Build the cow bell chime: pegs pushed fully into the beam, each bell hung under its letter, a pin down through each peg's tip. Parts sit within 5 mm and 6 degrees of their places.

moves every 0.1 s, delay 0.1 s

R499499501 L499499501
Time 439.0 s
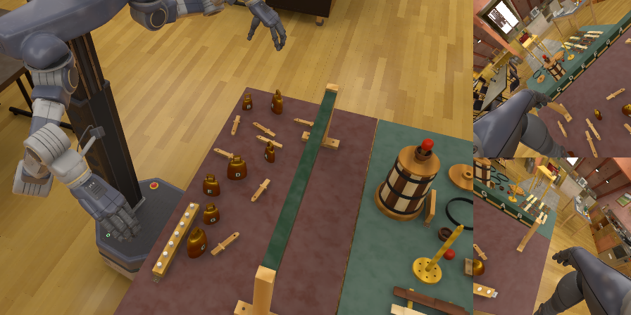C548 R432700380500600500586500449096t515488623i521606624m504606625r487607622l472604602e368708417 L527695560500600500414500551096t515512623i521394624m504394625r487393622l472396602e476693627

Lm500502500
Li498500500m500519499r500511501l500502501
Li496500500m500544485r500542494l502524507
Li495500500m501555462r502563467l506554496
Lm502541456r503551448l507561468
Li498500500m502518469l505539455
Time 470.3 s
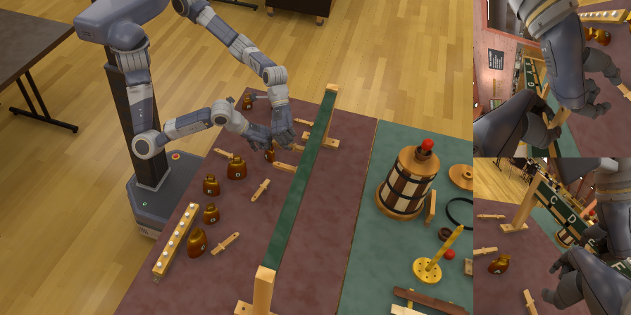C548 R526766500516599501599484504018t515524625i515570626m507544575r490540566l478539560e425757495 L548750488551583479536501593006t516468624i516440625m507455563r490457556l478458551e508723593

R506500498 L502500501
R509500497 L504500500
R512500495 L506499499
R515501493500501500500 L508500498t500496499i501504499
R518501491 L509501497t501500500i500501500
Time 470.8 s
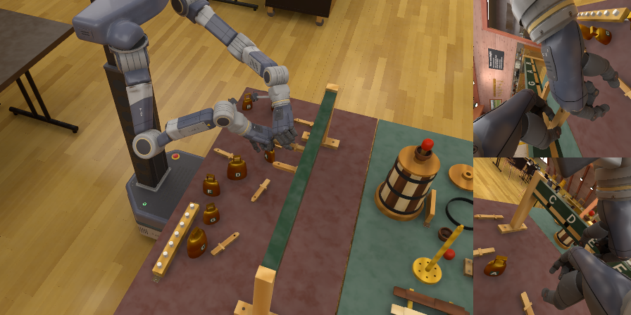C548 R529766499517599500599483504017t515524625i515570626m506543574r490540565l478539560e426756494 L550749488552583479536501593007t515469624i516440625m507455563r490457556l478458551e508722592

R519501491 L508500498t501501500i500499500
R518500491m499501501 L506498499t501503500i500497500
R517500492r500501501 L503493500t501504500i500496500
R516500492 L501486501t500506500i500492499m500500502r500501502l500501501
R514500492m500502502r499501502 L501480501m500502506r500503503l501503503
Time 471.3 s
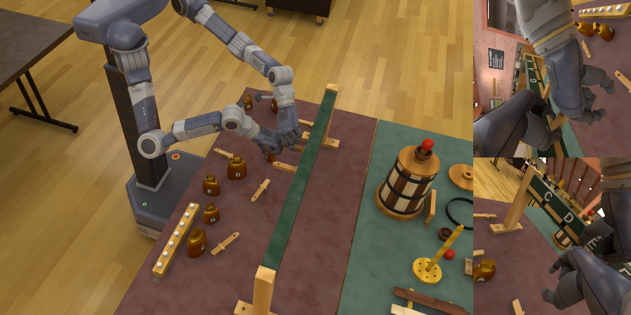C548 R536768496518598500598482504017t515524625i515570626m505542572r491539565l478539560e431754492 L552746486552583479536501593014t516473624i516435626m507455563r490457556l478459551e508718589

R514500491 L503479500t499503500m499500506r500502506l500502505
R509499495r499502503 L504484500t499501500m499500506r500501504
R500497500 L504489500m500500506l500500502
R490496505m501503503e498496494 L503495500m500500502r500500502l500499503
R481496510m501503503e493500497 Lm500500502
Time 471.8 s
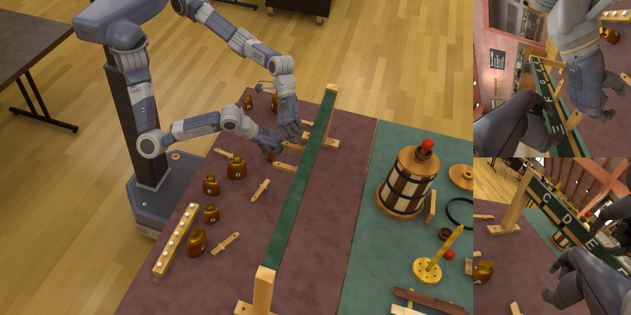C548 R536767496520598499598480503018t515524625i515570626m506543574r490541567l478539560e430755493 L553738486551583479536501593019t515476624i516430625m506456572r490460562l478461556e509714589

R478496510m500501501 L497497502m500500502r500500502
R485496506m500499500r500500499 Lm500500502r500500502l501500501
Rm500499499r500499499 Lm500500501r500500502
R500499502m500499499 Lr500500502
Ll500501501
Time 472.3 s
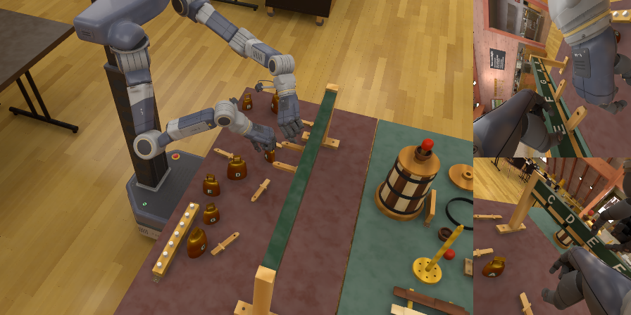C548 R529766499516599501599484503018t515524625i515570626m506544575r490540567l478539560e427756494 L553738486552583479536501593019t515476624i516430625m506456574r490460565l479460559e509714589

hold
hold
L498498502
hold
hold
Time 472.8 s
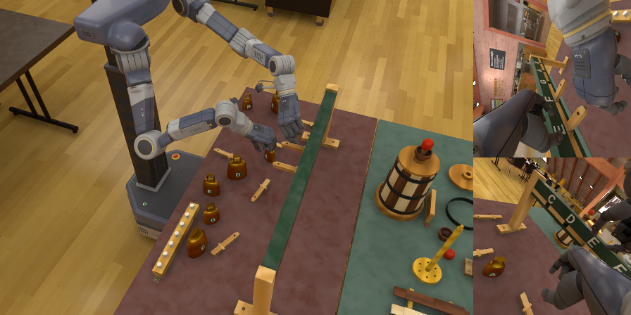C548 R529766499516599501599484503018t515524625i515570626m506544574r490540567l478539560e427755493 L553738486551583479536501593019t515476624i516430625m506456574r490460566l478461560e509714589

hold
R493501503 L496498509500500501500e505502507
R486504506 L492499519501501501500
R477507510 L492505534501502502500
R471509513 L494511545501503504500
R475507511 L495518551502503505500
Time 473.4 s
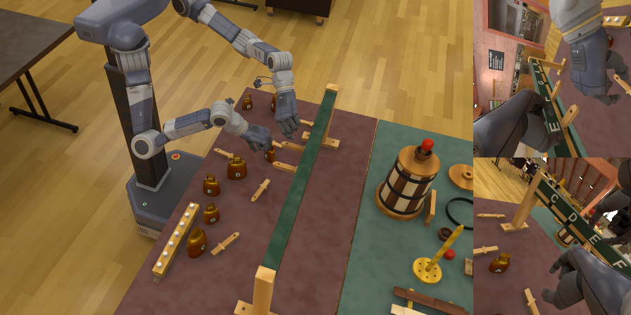C548 R522769501516599501599484503018t515524625i515570626m506544574r490540567l478539560e419761501 L550739496549585479538501593019t515476624i516430625m506456574r490460566l478461560e513723600

R482505508500499500500 L494523551503503505500
R491502504 L493527549503503505500
L491529547502503505500e495528537
L490532545502503505500
L489534543503504505500
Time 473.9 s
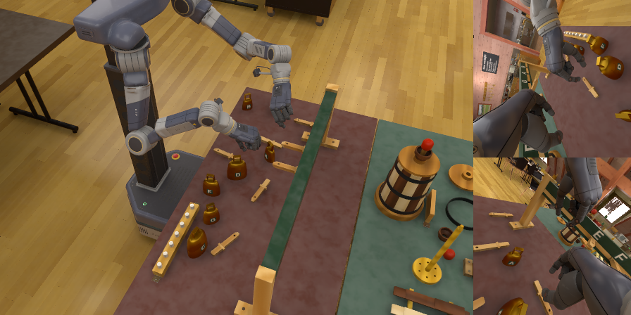C548 R516771504516599501599484504018t515524625i515570626m506544574r490540567l478539560e416763506 L547751520542589480542501591019t515476624i516430625m506456574r490460566l478461560e512737617

L488536541503504505500
L487537539503503504500
L488540537503503504500
L489542534503503505500
L490544528503503505500
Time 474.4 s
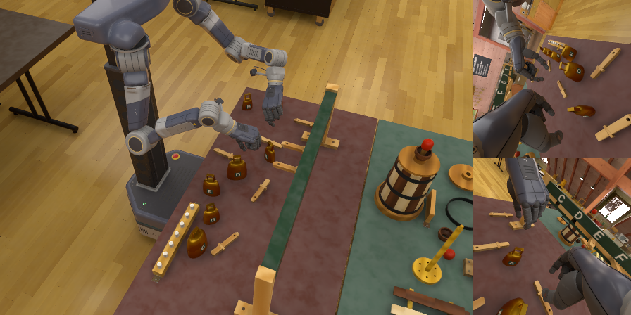C548 R516771504516599501599484504018t515524625i515570626m506544574r490540567l478539560e416763506 L541772541533593481548501588019t515476624i516430625m506456574r490460566l478461560e502751633

L491543522503503504500
L495534513502502502500
L498523506502501501500
L499511502501501501500
L499503501
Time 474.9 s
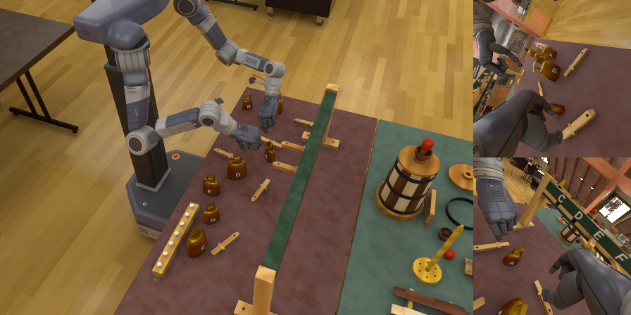C548 R516771504516599501599484504018t515524625i515570626m506544574r490540567l478539560e416763506 L537792552526595484552500586019t515476624i516430625m506456574r490460566l478461560e493758638

hold
hold
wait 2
R498500500
L500500499
hold
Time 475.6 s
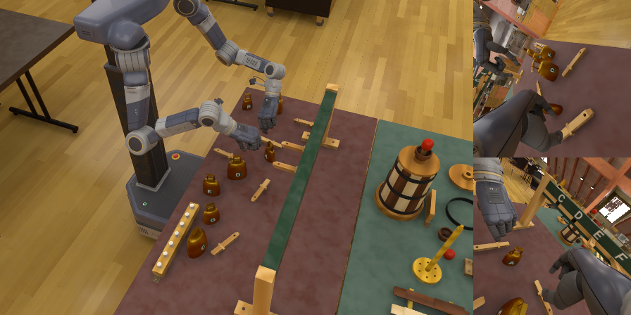C548 R516771504516599501599484504018t515524625i515570626m506544574r490540567l478539560e416763506 L537793551526595484552500585019t515476624i516430625m506456574r490460566l478461560e493758638

L499499500
hold
L499500501
L499506501
L500514501
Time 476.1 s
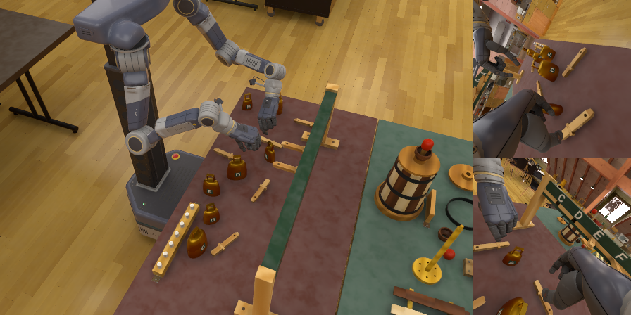C548 R516771504516599501599484504018t515524625i515570626m506544574r490540567l478539560e416763506 L537794551526595484552500585019t515476624i516430625m506456574r490460566l478461560e492758638

L500523501
L500528501
L499527501
L499523501t500496500i500502500e498502501
L499516500t500495500i500503500
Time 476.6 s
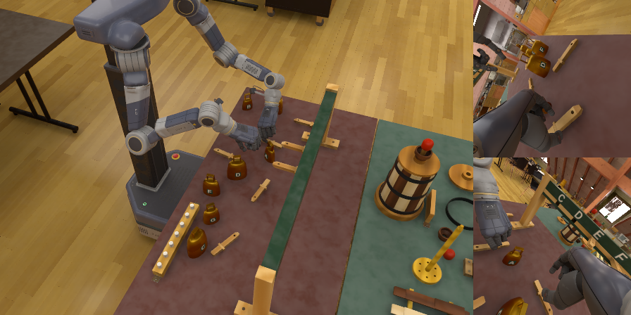C548 R516771504516599501599484504018t515524625i515570626m506544574r490540567l478539560e416763506 L537806551526595484552500585019t515476624i516430625m506456574r490460566l478461560e490760637

L500509501
L499504501t500496500i500503500
Lt500496500
L499500500t500496500i500503500
Lt500496500
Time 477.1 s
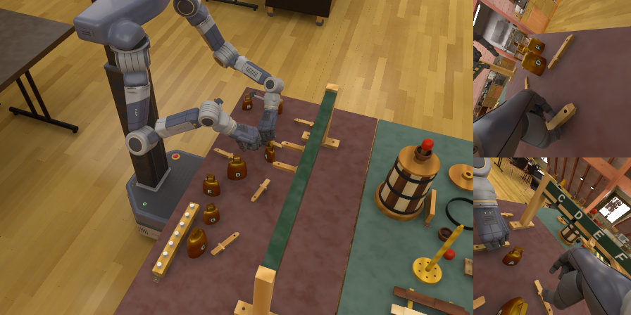C548 R516771504516599501599484504018t515524625i515570626m506544574r490540567l478539560e416764506 L537810551526595484552500585009t515469624i516434625m506456574r490460566l478461560e490760637

Lt500496500i500503500
Lt500496500i500503500
Lt500495500
Lt501497499
Lt501492497i501507498m500501498r500500498l501499498
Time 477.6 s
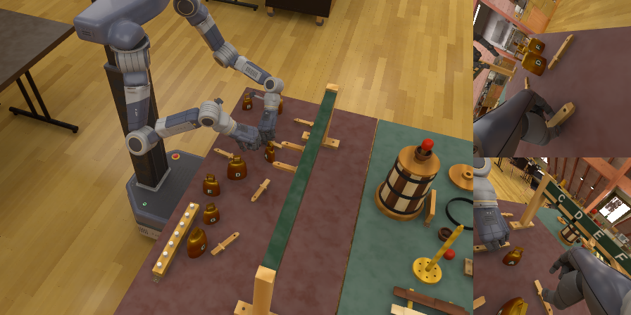C548 R516771504516599501599484504018t515524625i515570626m506544574r490540567l478539560e416764506 L537810551526595484552500585005t515466625i516436625m506456574r490460566l478461560e490760637

Lt502487495i502513496m500500497r500500497
Lt501490496i501511496m500500497l501500497
Lt500494498i500507498m500500497r500500497l500500498
Lt500495499i500505499m500500497r500500497l500500498
L500498501m500500497r500500497l500500498
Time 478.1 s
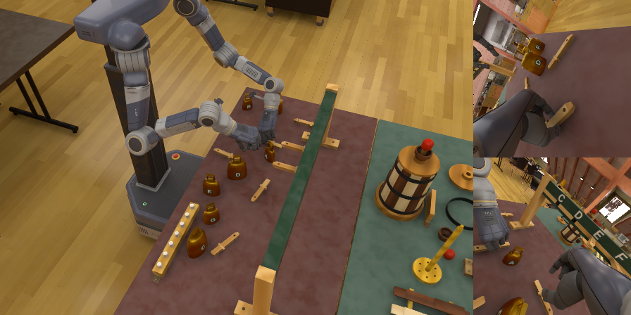C548 R516771504516599501599484504018t515524625i515570626m506544574r490540567l478539560e416764506 L537810551526595484552500585004t515465624i515437625m506456570r490460562l479460556e490760637

L500493501t501495499i501504499m500500497l500500498
L500485500t501496499r500499498l500499498
L500473499500498500500l500499499
L501464496500497500500t500497499i500504499r499499500
L504457488500496500500i500503499m500500501l500500501
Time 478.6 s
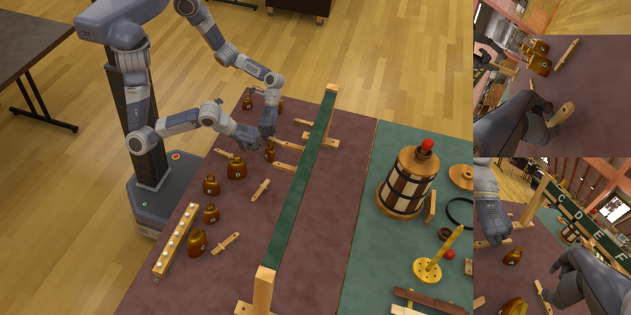C548 R516771504516599501599484504018t515524625i515570626m506544574r490540567l478539560e416764506 L538802551526595484550500586005t515465624i516436625m507456566r490459559l479460554e491760637

L508453480500494500500
L511454473500494500500t500496499r500500501
L512457469500494500500
L512459467500494500500
R499499502 L513460466500494499500
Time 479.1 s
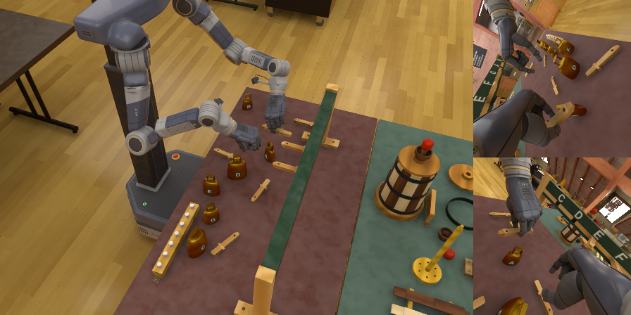C548 R516771504516599501599484504018t515524625i515570626m506544574r490540567l478539560e416764506 L543778538528595488541500591005t515466624i515436625m507456567r490459560l478460555e502751630

R501499507 L512459466499496499500e523467471
R503499515 L511458467499497500500e520465471
R507499527 L510459469e516465469
R511499536 L508462472e512466470
R512499540 L506469479t500496499i501505499
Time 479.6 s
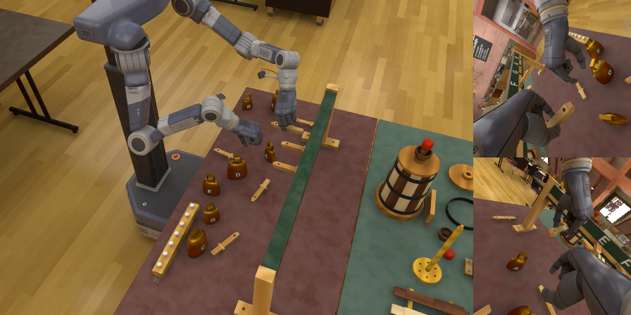C548 R519771514516599501599484504018t515524625i515570626m506544574r490540567l478539560e419764507 L550754518528595489536500593005t515466624i515436625m507456567r490459560l478460555e515730611

R510499539 L504479488t500495499i501506499r500499499
R505499531e512498498 L502490495t500496499i501505499m500500499l501500499
R502499521e508498497 Li500503499
R500499510e505498499 Lm500500501l501500500
R499499504500500500500 L499499502500500499500r500500501
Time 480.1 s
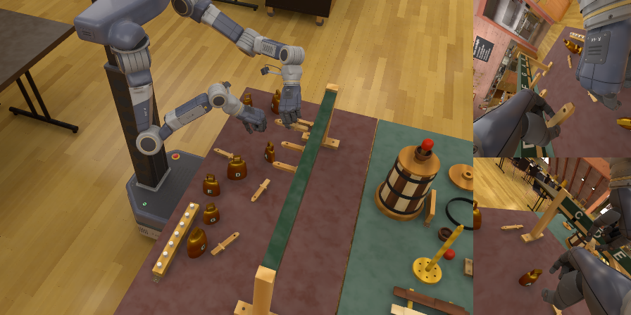C548 R522770528516599501599484504018t515524625i515570626m506544574r490540567l478539560e424763507 L551749514528595489536500593005t515466624i516436625m507456567r490458559l479460554e516725607

Lt500497499
L499500501
R501499499
R508495496 L503502500499500499500
R515491494 L507503500499500498500
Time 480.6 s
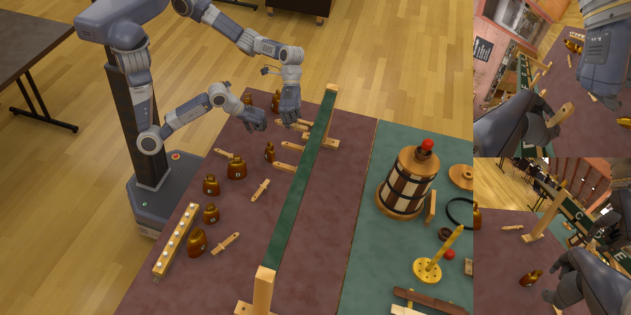C548 R524770527516599501599484504018t515524625i515570626m506544574r490540567l478539560e426762505 L552749514529595489536500593005t515466624i515436625m507456568r490458560l479460554e515725607

R516491495 L507502500499500498500
R514493495 L505500499
R512495496 L504499499
R511496496 L503498499
R511497496 L503498499
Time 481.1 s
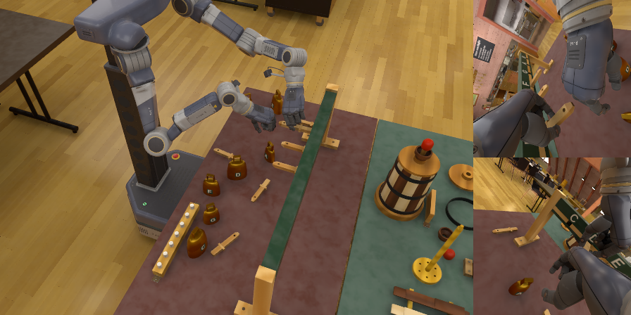C548 R532766524515599501599485504018t515524625i515570626m506544574r490540567l478539560e433758500 L555750513531594488536500593005t515466624i515436625m507456568r490458560l479460554e516724606

R510498496 L503499500
R505499498 L502500500
R501499500
hold
hold
R503500498 L500499501
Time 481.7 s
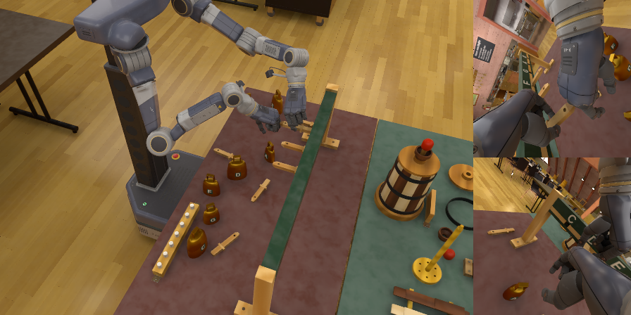C548 R535766523516599501599484504018t515524625i515570626m506544574r490540567l478539560e436756498 L556750512531594488536500593005t515466624i515436625m507456568r490458560l479460554e516723605

R508501496 L501499501
R511501494 L502499500t500496499i501505499
R514501491500501500500 L503499500t500497499i501504499
R517501490r501501500 L504500499t500499500i500502500
R520500489 L505501499t501501500i500499500
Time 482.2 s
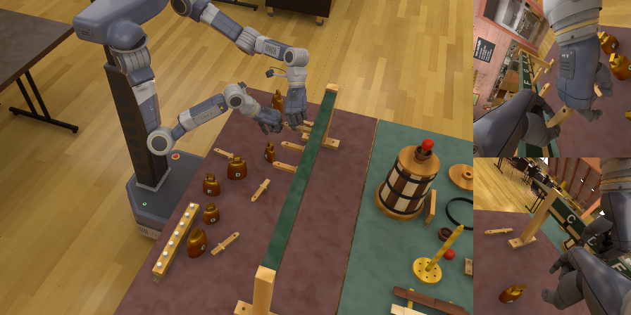C548 R537767521517599500598483504017t515524625i515570626m506542572r490540566l478539560e437755498 L557749512531594488536500593005t515465624i516436625m507456568r490458560l479460554e516722604

R521500489 L505500499t501503500i500498500
R520500489 L503497499t501504500i500497500
R518500488m500503504 L501490500t500505500i500496500
R516501488m500503503r499501501 L500483500t500508500i500495500m500500502r500500502l500500502
R515502487r499501502 L502480500i500498500m500501503
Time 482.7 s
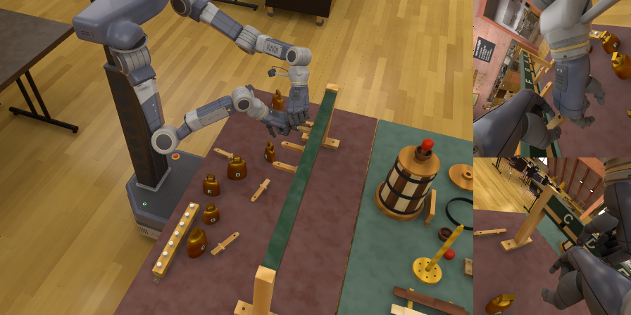C548 R545767519519598500598481505017t515524625i515570626m506541571r491540565l479539560e442753497 L558746512531594488536500593012t515470624i515431625m507456568r490458560l479460555e516719603

R513501488e511488491 L504482499i500501500m500500505l500500503
R505500494r499501503 L505487498r500500502
R495499501m501504505 L505492498i500501500
R485499506m501504505r499502502 Lr500500502l500501501
R478497509m500504505 L499498501m500500501
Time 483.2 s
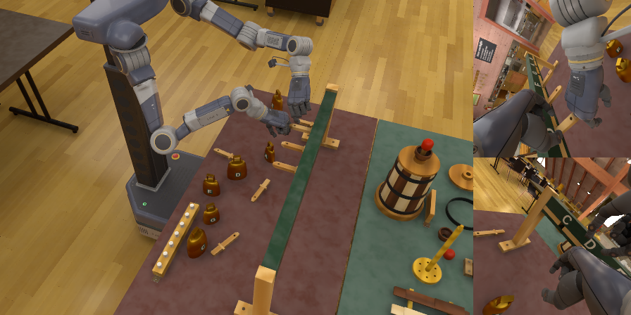C548 R544767519520598499598480504018t515524625i515570626m506543573r490540567l479539560e440753497 L559738512531594488536500593017t515475624i516431625m507456573r490458563l479460558e517715602

R481496509m500501501r500500499 Lr500501501l500501501
Rm500499499 Lr500501501
R497499502500500501500m500497497 Ll501500501
Lr500501501
hold
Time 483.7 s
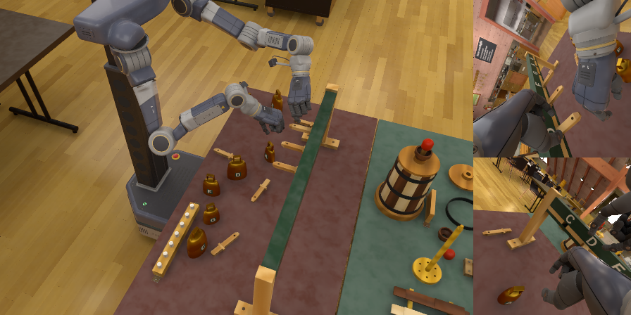C548 R538766521516599500599484503018t515524625i515570626m507544575r490541566l478539560e438755497 L559738512531594488536500593017t515476624i516431625m507456574r490459565l479461559e517715602

hold
R492501503 L495499508
R485503506 L493501517
R476506510 L496506530500501500500
R471509513e476514513 L499511540
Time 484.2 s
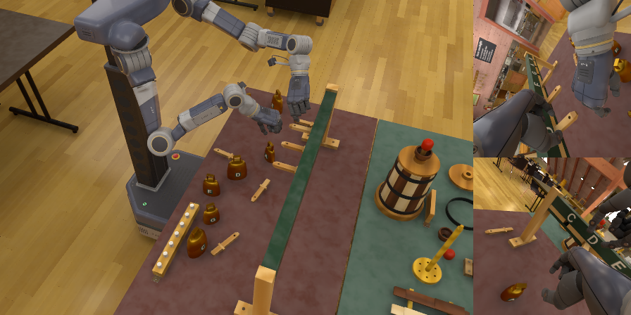C548 R535767522516599501599484503018t515524625i515570626m506543574r490541566l478539560e435757499 L558738514531594488536500593017t515476624i516431625m507456574r490460566l479461560e518718605

R475508511e479512513 L503517545500500501500
R483505508 L506521546
R491502504 L508524544e496521533
L510526542501501501500
L512529540
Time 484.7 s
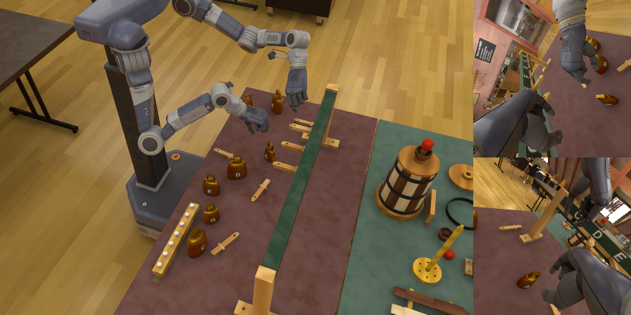C548 R524770526516599500599484503018t515524625i515570626m506543574r490541566l478539560e425762506 L561749540530594488536501593017t515476624i516431625m507456574r490460566l479461560e516734626

R499500501 L513531539
L514531537
L515532535
L516534534500501500500
L517535533
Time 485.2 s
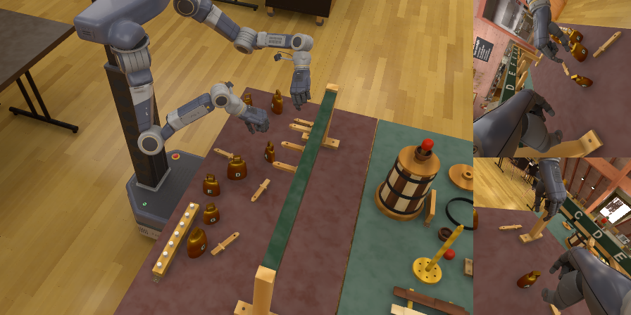C548 R524770527516599500599484503018t515524625i515570626m506543574r490541566l478539560e426762506 L569767560530595488537500593017t515476624i516431625m507456574r490460566l479461560e511742637

L518535531501500501500
L518535529
L517534528
L515532525500501500500
L511524519
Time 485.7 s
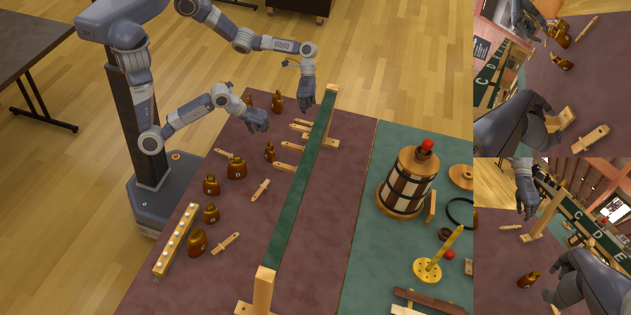C548 R525770527516599500599484503018t515524625i515570626m506543574r490541566l478539560e426762506 L579786576528595488538500593017t515476624i516431625m507456574r490460566l479461560e510743639

L507515511
L503507505
hold
hold
hold
hold
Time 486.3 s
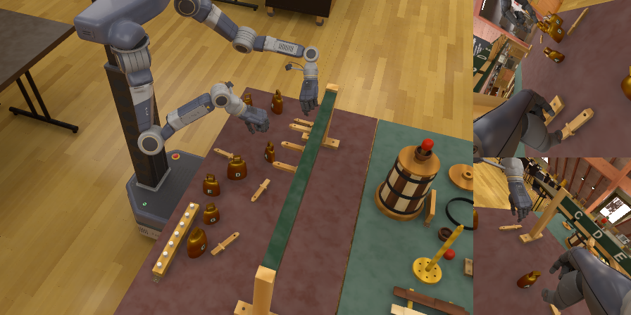C548 R524770527516599500599484503018t515524625i515570626m506543574r490541566l478539560e426762506 L582793580528595488539500592017t515476624i516431625m507456574r490460566l479461560e511742639

L499506500
L499514500
L499522500
L500527500
L499527500
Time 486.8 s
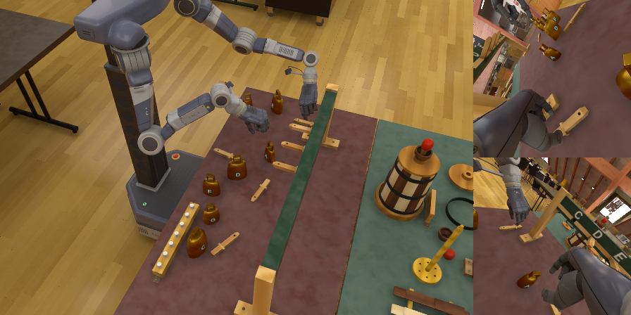C548 R525770527516599500599484503018t515524625i515570626m506543574r490541566l478539560e426762506 L582800580528595488539500592017t515476624i516431625m507456574r490460566l479461560e511743637

L499522500t500497500i500503500
L499515501t500496500i500504500
L499509500
L499504500t500497500i500504500
L498501500t500497500i500504500
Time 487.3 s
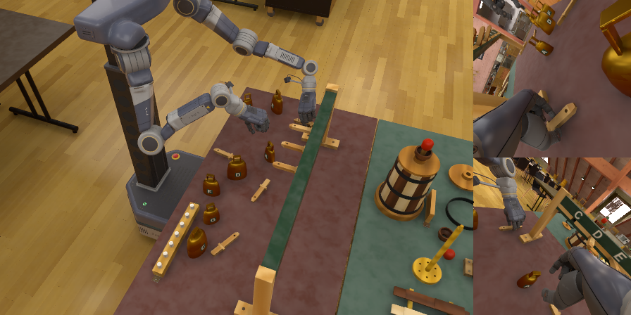C548 R525770527516599500599484503018t515524625i515570626m506543574r490541566l478539560e426762506 L582810580528595488539500592012t515472624i516434625m507456574r490460566l479461560e511742633

Lt500497500i500504500
Lt500497500i500505500
Lt499497500i500505500
Lt500499500i500501500
L499499501t500496499i501505498
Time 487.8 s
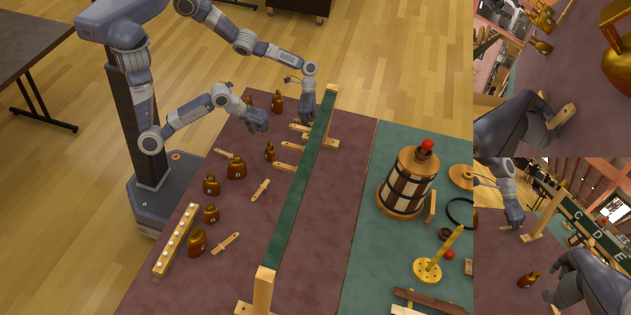C548 R524770527516599500599484503018t515524625i515570626m506543574r490541566l478539560e426762506 L582810580528595488539500592007t515469624i515439626m507456574r490460566l479461560e511742633

L499494501t501491497i501509496m500500497r500500497l500500497
L498486500t501490497i502511496
L493477497t501494498i501506498m500500497r500500497e495506513
L487470494t500497500i500502500m500500497r500500497l500500498e492509516
L479465487500499500500m500500497l500500498e489512513
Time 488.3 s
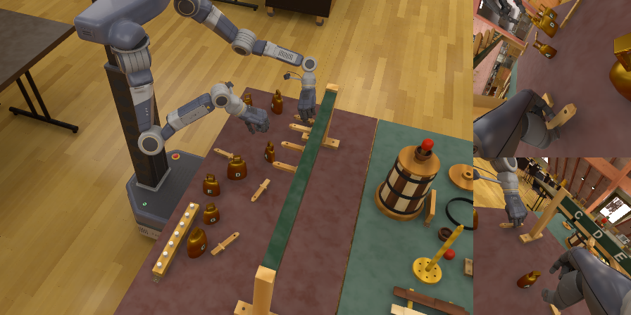C548 R525771527516599500599484503018t515524625i515570626m506543574r490541566l478539560e426763506 L580803579528595488539500592006t515469624i516440625m507456571r490460563l479461557e510743637

L473463481m500500497r500499498l500499498e488511509
L471463477500499500500t501495499i501505499
L473463474t501494498i501506498
L477463471t501495499i501505499r499499499
R500500501 L481462469500499500500
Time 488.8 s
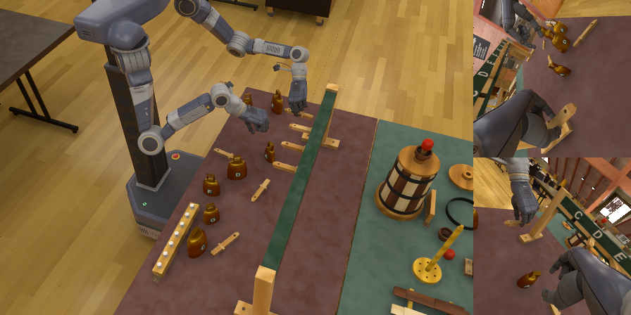C548 R524770527516599500599484503018t515524625i515570626m506543574r490541566l478539560e426762505 L566781566529595489537500593006t515468624i516439625m507456568r490459560l479460554e505749640

R501500506 L484461468r500499500
R503499514 L487461468
R506499526 L490461467
R509499536 L493461467
R510499541 L496463468
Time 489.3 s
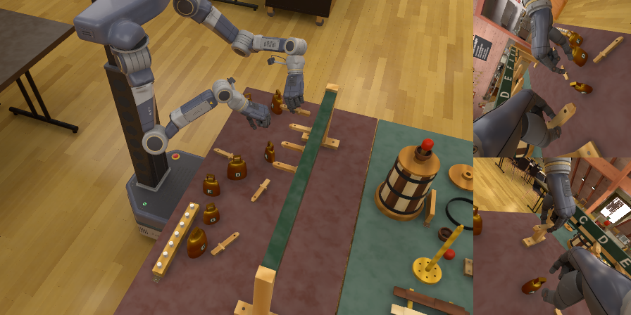C548 R527770535516599500599484503018t515524625i515570626m506543574r490541566l478539560e429762506 L560763550529595489536500593006t516468625i516439626m507456568r490458560l478460554e510743633

R509500540 L497467470
R507499530e521493501 L500475477
R504499519 L502483486
R501499510 L501491494499499500500
R499500504500499500500 L499497498
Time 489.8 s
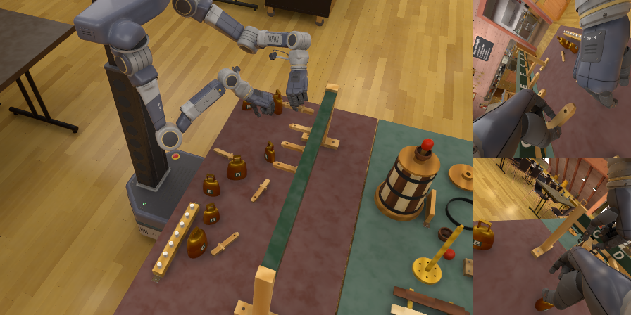C548 R531770551516599500599484503018t515524625i515570626m506543574r490541566l478539560e441759507 L560749537529595489536500593006t516468625i516439626m507456568r490458560l478460554e517732622

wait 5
L499500501
hold
hold
hold
R508495497 L503501498499501498500
